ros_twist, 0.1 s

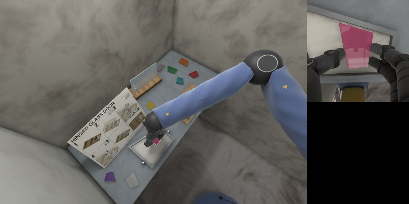R 801 -107 54, 0 0 -100, -10 -99 0, 44, tips 0 -35 176, 15 32 178, -15 32 178. Base. Camera 619 68 990, 34 -35 -88, -77 -64 -4

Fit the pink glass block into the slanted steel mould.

twist: {linear: {x: -0.001, y: -0.004, z: -0.029}, angular: {x: 0.00, y: 0.00, z: 0.00}}
gripper: {position: 0.030}
thumb: {thumb_x: 0.000, thumb_y: 0.000, thumb_z: 0.000}
index: {index_x: 0.000, index_y: 0.000, index_z: 0.000}
middle: {middle_x: 0.000, middle_y: 0.000, middle_z: 0.000}
cmd_vel: {linear: {x: 0.000, y: 0.000}, angular: {z: 0.00}}
